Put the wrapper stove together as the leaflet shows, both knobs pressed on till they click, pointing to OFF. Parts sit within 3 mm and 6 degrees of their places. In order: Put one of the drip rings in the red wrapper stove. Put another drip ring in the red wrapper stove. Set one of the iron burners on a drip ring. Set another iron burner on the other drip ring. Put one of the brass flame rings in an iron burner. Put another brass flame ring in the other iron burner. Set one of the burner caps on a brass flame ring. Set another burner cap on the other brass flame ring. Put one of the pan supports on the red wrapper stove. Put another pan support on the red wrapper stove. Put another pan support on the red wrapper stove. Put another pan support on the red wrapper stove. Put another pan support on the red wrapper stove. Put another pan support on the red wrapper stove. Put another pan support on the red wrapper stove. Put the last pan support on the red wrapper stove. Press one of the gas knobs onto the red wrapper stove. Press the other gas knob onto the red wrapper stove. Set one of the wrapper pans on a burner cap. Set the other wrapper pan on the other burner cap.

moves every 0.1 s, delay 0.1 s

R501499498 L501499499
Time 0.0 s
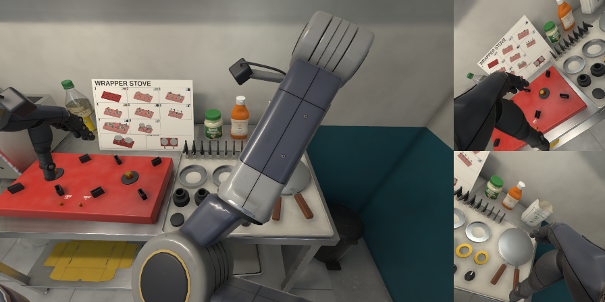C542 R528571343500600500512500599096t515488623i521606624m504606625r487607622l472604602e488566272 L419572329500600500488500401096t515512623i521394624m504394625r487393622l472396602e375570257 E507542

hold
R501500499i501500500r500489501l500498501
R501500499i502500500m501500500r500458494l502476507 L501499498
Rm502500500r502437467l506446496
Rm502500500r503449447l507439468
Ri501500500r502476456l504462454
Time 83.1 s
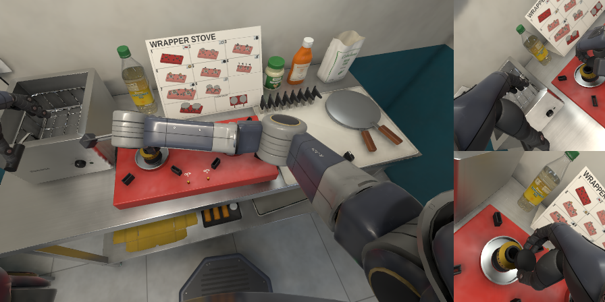C557 R442631341501600501474499597037t515520624i524572625m506573625r490543556l478542551e528589315 L393589318500600500493500400096t515512623i521394624m504394625r487393622l472396602e376581230 E493557

R492501501
hold
hold
hold
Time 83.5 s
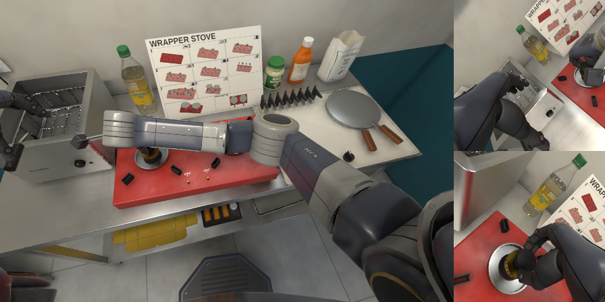C557 R436631341500600502471498596037t515520624i524572625m506573625r490543556l478542551e524588314 L393588318500600500493500400096t515512623i521394624m504394625r487393622l472396602e376581230 E493557

R502504500500499501500
R502508500500499502500
R502509500
R502507499t500513497i500495499m500494498
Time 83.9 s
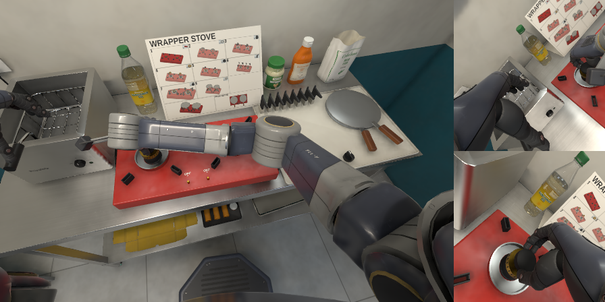C557 R437634342498600502470498595037t515520624i524572625m506573625r490543556l478542551e525589314 L393588318500600500493500400096t515512623i521394624m504394625r487393622l472396602e376581230 E493557

R501504499t500504500i500498500m500498500
Rt500499500i500501500m500501500
Rt500498500i500502500m500502500
Rt500497500i500503500m500503500
R502500499t500496500i500504500m500504500
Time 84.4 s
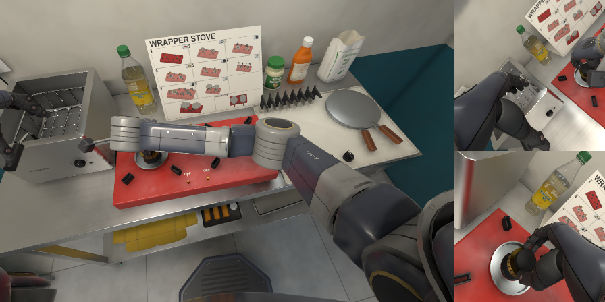C557 R436635342498600502470498595040t515519625i524573625m506574625r490543556l478542551e525590314 L393588318500600500493500400096t515512623i521394624m504394625r487393622l472396602e376581230 E493557

Rt500495500i500506500m500505500r500498504l500500503
Rl500499503
Rt500498500r500498507l501498506
Rl500499504
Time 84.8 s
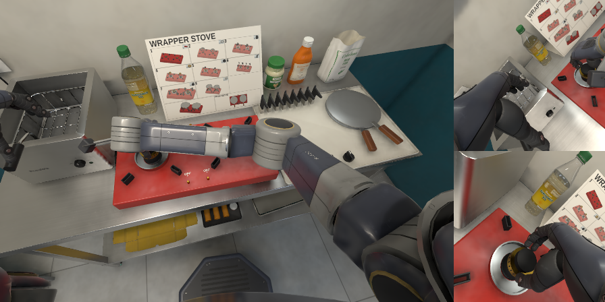C557 R437636342498600502470498595051t515514624i524579625m507580625r490541559l478541553e525590313 L393588318500600500493500400096t515512623i521394624m504394625r487393622l472396602e376581230 E493557

Rr500500504l500500503
Rr500500502l500500502
Rr500500502
Rr500500502
Rl500500501
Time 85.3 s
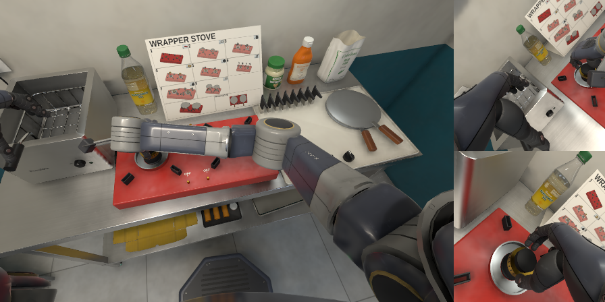C557 R437636342498600502470498595052t515513624i524580625m507580625r490540564l478540558e525590313 L393588318500600500493500400096t515512623i521394624m504394625r487393622l472396602e376581230 E493557

R501497499t500497500i499503500m500503500
R503489499
R507480499500501500500t500498500l501499501
R521479499500504500500i500501500
R537483499500507500500e524500508
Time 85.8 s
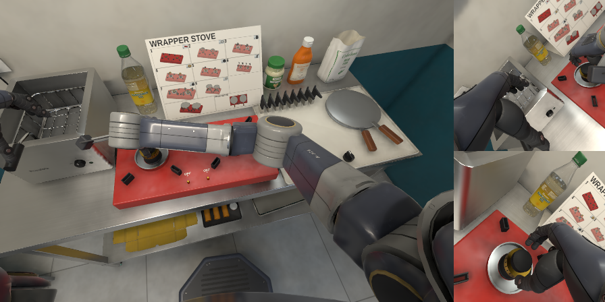C557 R438631342498600502470498595057t515510625i523583625m507583625r490541566l478540559e526589314 L393588318500600500493500400096t515512623i521394624m504394625r487393622l472396602e376581230 E493557

R551492499500509500500e536506506
R562501498499511499500e544514501
R566505498499512499500e549517497
R567505498500512499500e549517492
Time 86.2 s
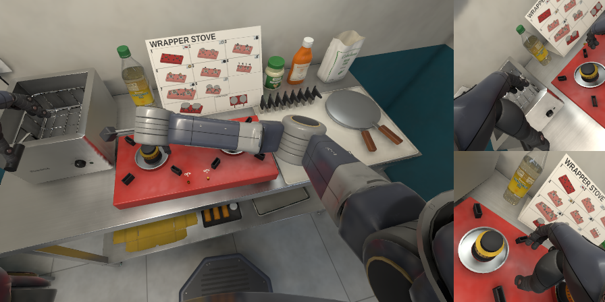C557 R458628342499600502484498599058t515510625i523583625m507583625r490541566l479539560e541593316 L393588318500600500493500400096t515512623i521394624m504394625r487393622l472396602e376581230 E493557

R566505498500512499500e549516488
R566505498500512499500e549515483
R567505497499512499500e549514479
R567507497499512500500e549512474
